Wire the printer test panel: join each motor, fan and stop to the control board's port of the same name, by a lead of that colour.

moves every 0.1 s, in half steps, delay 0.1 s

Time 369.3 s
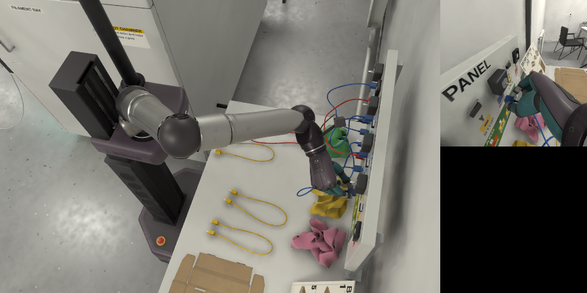C558 R555742351565572476474491404005t516533625i516561626m506545562r490543556l478542551e453671360

Rr500500501
R500496498506500496500l500500501
R500498500
Rt501509498i501490497m500500501
Rt501510497i501489496
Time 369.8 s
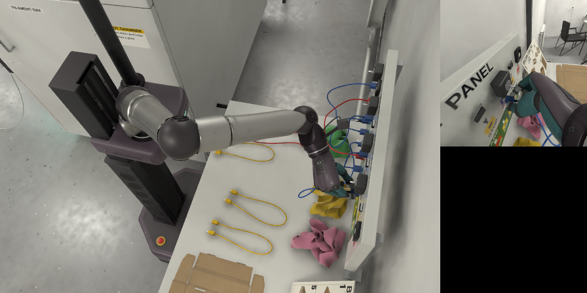C558 R556741350567572479474496404005t514533625i516561626m506545563r490543557l478542551e452671359

Rt502512497i502487496
Rt502514496i502486495
Rt503515496i503484495m500500499r500500499
Rt503517495i503483494l500500499
Rt503518494i503481493
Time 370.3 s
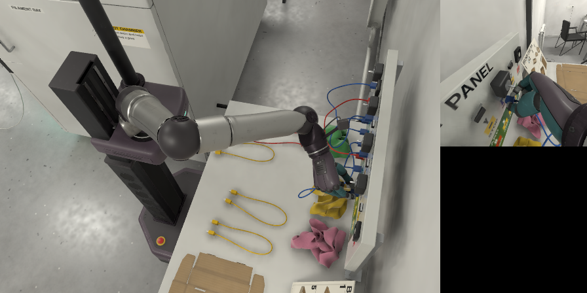C558 R556741350567571479474496404004t514533625i516561626m507545563r490543556l478542551e452671359

hold
R504500500498504500500
R508500502498506500500
R508500502
R506500502500502500500
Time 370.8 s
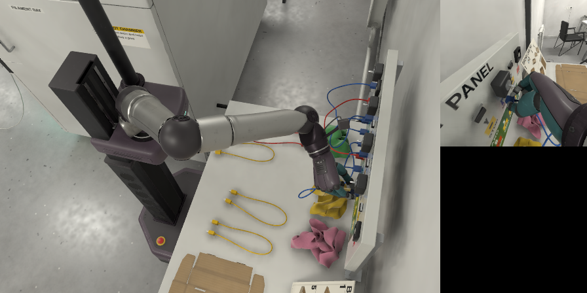C558 R557741350566571477471496404004t513534624i515561626m507545563r490543556l478542551e454672360

hold
hold
Rt506517495
hold
hold
R506500500506500498500
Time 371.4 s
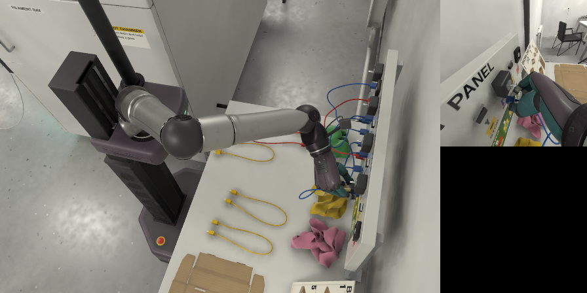C558 R557741350566572477471496404004t512534624i515561626m507545563r490543556l478542551e454672360

R506498500512500497500
R506498500512500495500
Rt507517494i503481493
hold
hold
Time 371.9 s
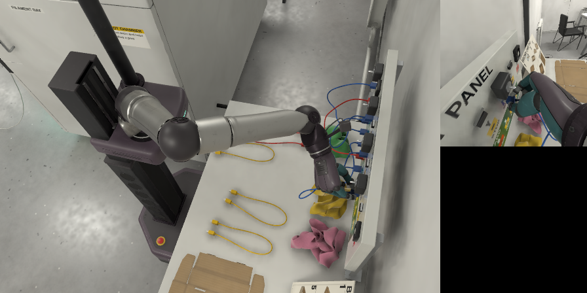C558 R557741350567571481471502404003t512535624i515562626m507545563r490543556l478542551e453672359

Rt508516495
hold
hold
R508500502502500500500
R508500500504500498500
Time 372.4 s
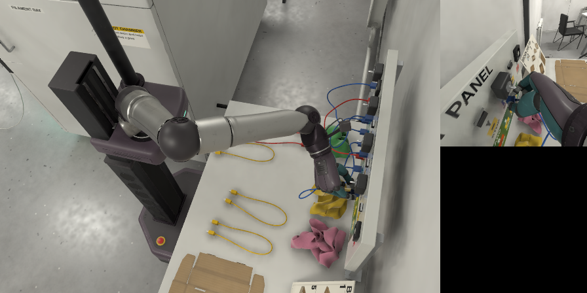C558 R557741350567572481471502404003t513535624i515562626m507545563r490543556l478542551e453672359

hold
hold
R508500502t509516495
hold
hold
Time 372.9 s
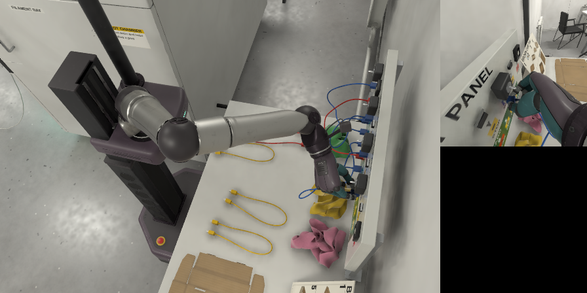C558 R557741350567572482471503404003t513535624i515562626m507545563r490543556l478542551e452672358

R510500502498500500500t510521493i505475490l501500500
R512500501t510522492
R514502501498500500500
R516502501498500500500
R516502501
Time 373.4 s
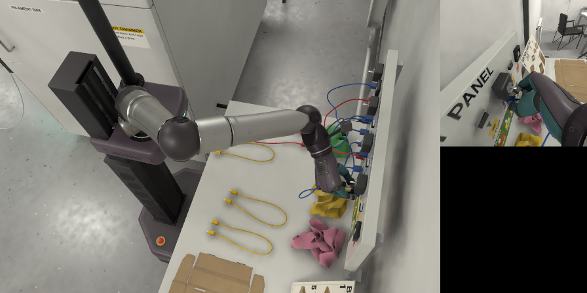C558 R557741350567572481470502405003t512535624i515562626m507545563r490543556l478542551e453673359

R518502501
R516504503500500498500t506522492
R514504503
R508504504500498498500
R502502506500494498500e494504492
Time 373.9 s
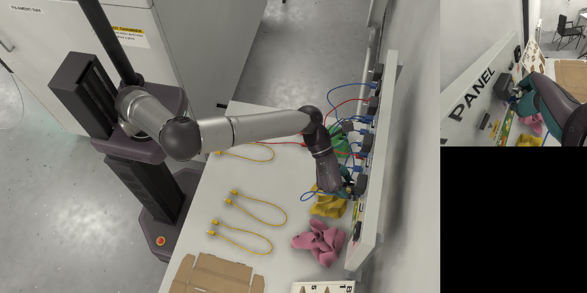C558 R558741350567572480470501405002t508537623i515562626m507545563r490543556l478542551e454673359

hold
hold
hold
hold
hold
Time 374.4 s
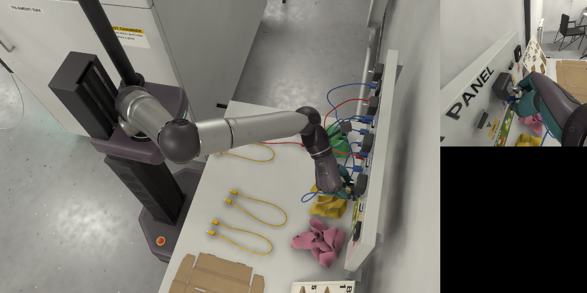C558 R557741350567571481472501404002t509537623i515563626m507545563r490543556l478542551e453673358

hold
hold
hold
R492500510494496502500
R479500513488494505500
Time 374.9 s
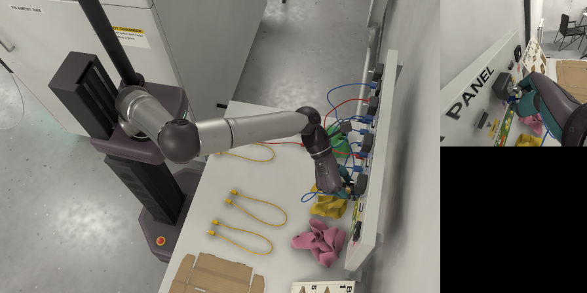C558 R557741350567571481472501404002t510536623i516562626m507545563r490543556l478542551e452673358

R467500517488492505500
R461498512492494502500t506519493i504478491
R470496507t504512496i502484495
R484498503500498500500t502511497i500487496
hold
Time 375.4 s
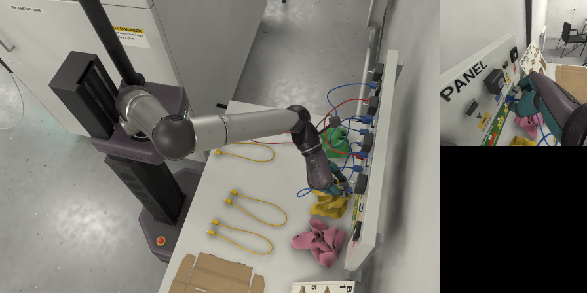C558 R552741352567571480476495403004t514534624i516562626m507545563r490543556l478542551e450669358

hold
hold
hold
hold
hold
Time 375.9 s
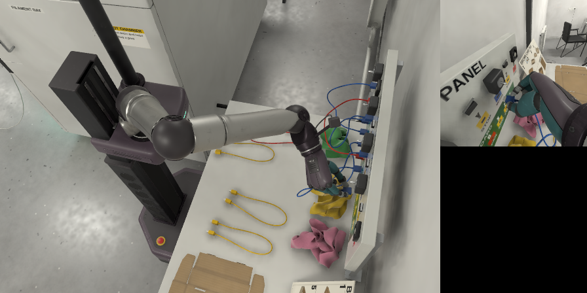C558 R552741352567572480476495403004t514534625i515562626m507545563r490543556l478542551e449669358

Rt500513496
hold
hold
hold
hold
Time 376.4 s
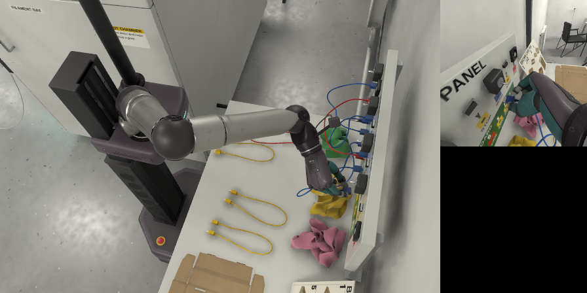C558 R552741352567572480476495403004t513534624i515562626m507545563r490543556l478542551e449669358

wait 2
Rt500512496i502487496
hold
R500498500500506498500t500511497i502488497
R506498500498514496500
R510500500498522496500t501510497i502489497
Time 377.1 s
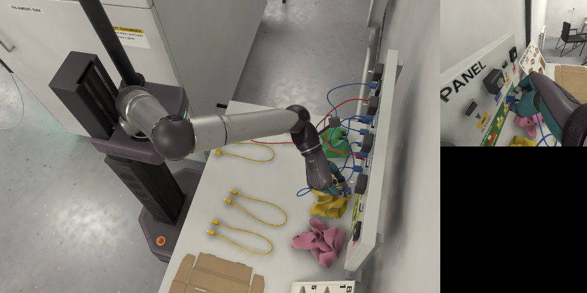C558 R552741352567571477472495404004t511534624i516561626m507545563r490543556l478542551e451670359

R514500501498526496500
R514498497498522496500
R514498497i501490497m500500501l500500501
R512498495504506496500r499500501
R510496494510502496500
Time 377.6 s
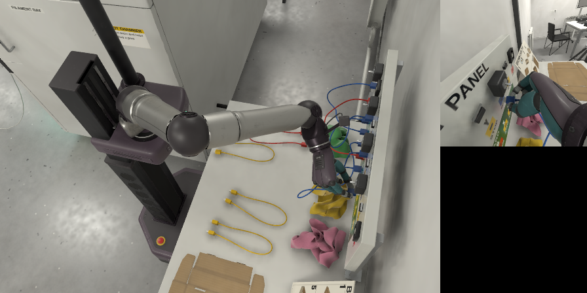C558 R555741351565569469461496408004t511534624i516561626m507545563r490543556l478542551e457673362

R508496496510500496500
hold
R500498498502500498500
hold
hold
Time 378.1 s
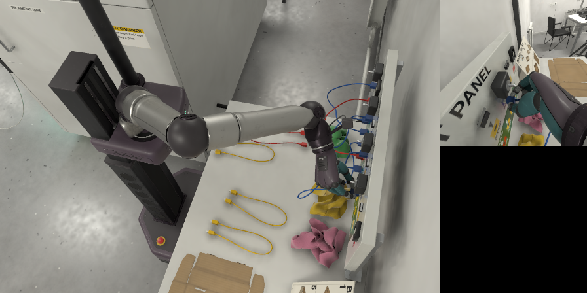C558 R557741351566570472460500408004t510534624i515562626m507545563r489543557l478542552e457673361

R498498500
hold
R494500502496500502500
R488500503492500504500
R478500507490498504500
R469498511494496502500
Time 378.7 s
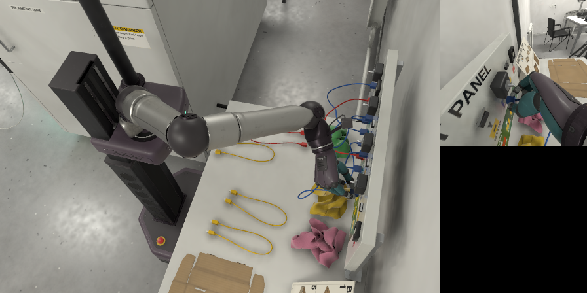C558 R556741351565570470460497408004t510534624i515562626m507545563r489543557l478542552e457673362

R472498509
Re488500491
R492500502500498500500
hold
hold
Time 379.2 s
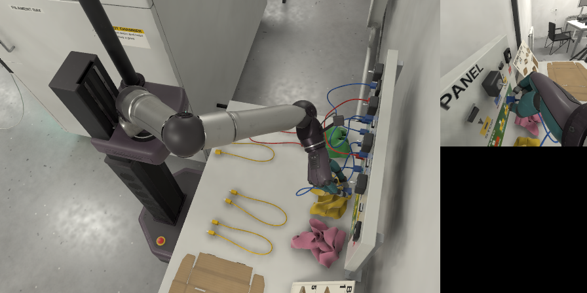C558 R552741352565569470462495407004t510534624i515562626m507545563r489543557l478542552e454672361

hold
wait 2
R498498500506508498500
R498496500512514497500
R500494500518520495500
R498494500518520495500
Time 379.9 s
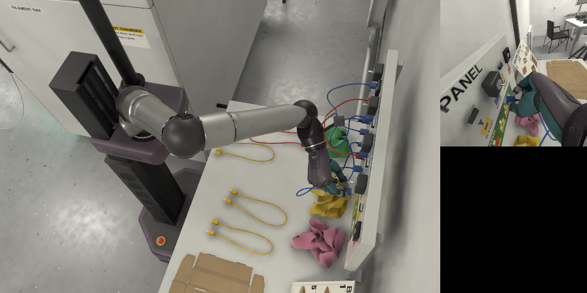C558 R552741352565570470458500409004t510534624i515562626m507545563r489543557l478542552e455672361

R498496500512514497500
hold
hold
hold
hold
hold
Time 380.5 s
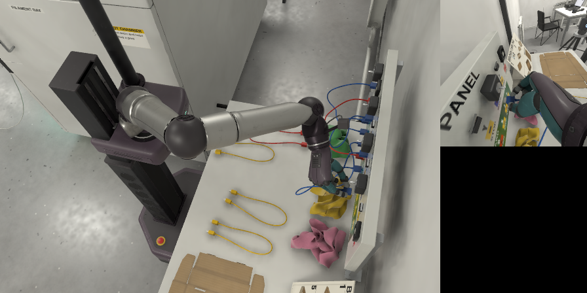C558 R552741352564571470451507413004t510534624i515562626m507545563r489543557l478542552e456673360

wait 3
R510496498502502502500
R520496495504504506500
R524496493
R520498493502504504500
R514498495506502498500
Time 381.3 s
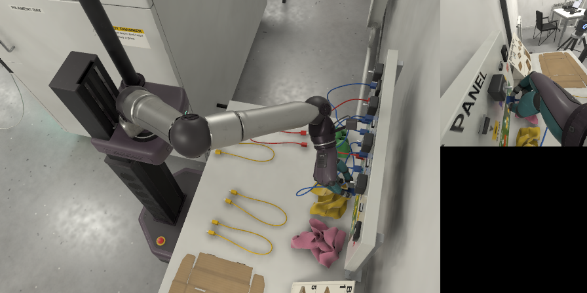C558 R556740351561573470449507414004t510534624i515562626m507545563r489543557l478542552e459675362

R510496494510502496500
hold
hold
R500498500502500498500t504511497i502489497
Rt504513496i502487496
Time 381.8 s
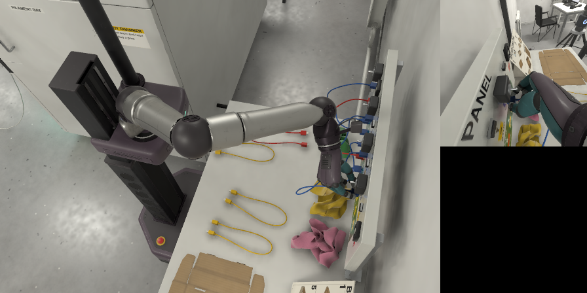C558 R557740350562574472448512415004t510534624i516562626m507545563r489543557l478542552e459676362

Rt504514496i502485495r500500499
Rt504516495i502483494m500500499
Rt505517495i503482494l500500499
Rt505518494i503481493
hold
hold
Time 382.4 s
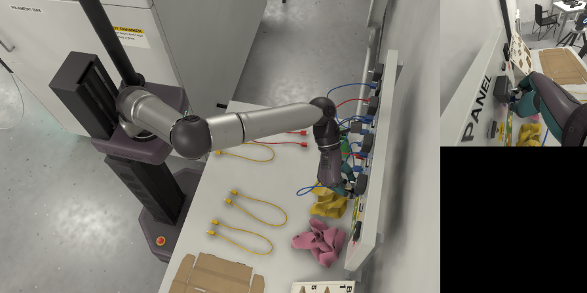C558 R557740350562573473448512415003t510535624i515561626m507545563r490543556l478542551e458676361

hold
R506500502490502504500
R510502502484506505500
R510502502484506505500
hold
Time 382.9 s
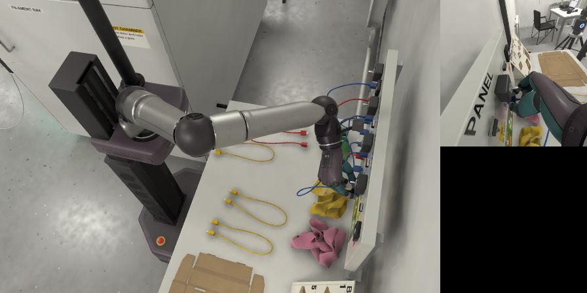C558 R558740351559573466446505416002t509536623i515562626m507545562r490543556l478542551e462677364

hold
hold
hold
R494502502492496502500
R484504505486492503500
R472502509486490503500
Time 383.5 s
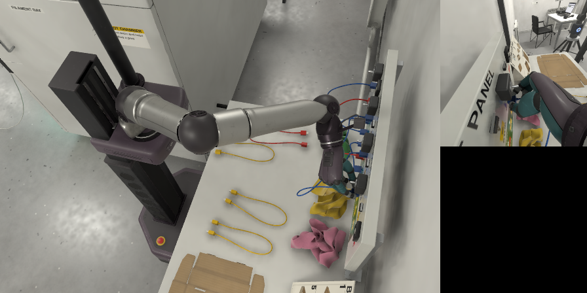C558 R558740351559572464446502416003t510536623i515562626m507545562r490543556l478542551e462676365

R464500510492492502500t505514496i503483495
R470496507t504510498i502488497
R482498503t504508498i502490497
Rt502510497m500500501l501500501
Ri501491497r500500501
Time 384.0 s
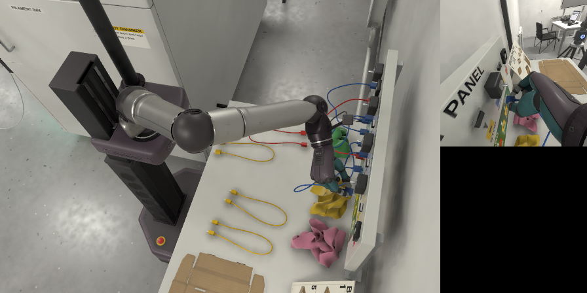C558 R553741352560571463450497413004t513534625i516562626m507545562r490543556l478542551e459673364

Rt501510497
hold
hold
hold
hold
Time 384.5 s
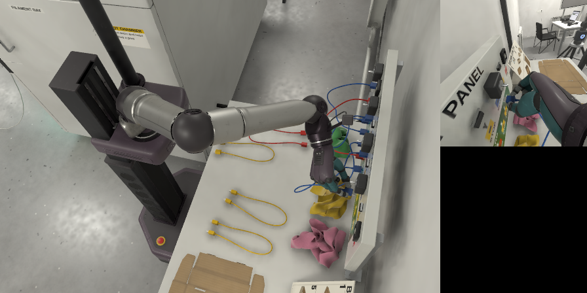C558 R553741352560571463450497413004t512534624i515562626m507545563r490543557l478542552e459673364

hold
hold
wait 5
R504502496504490492500
R510502492509482484500
R514502491
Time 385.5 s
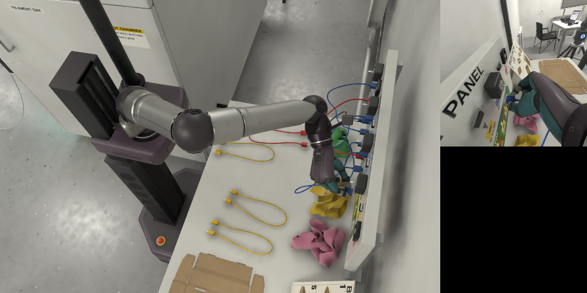C558 R553741352562570466452499412004t512534624i515562626m507545563r490543557l478542552e457673362

R514498493506494492500
R514500497508500496500e500514490
R512498497510500494500
R504496494
hold
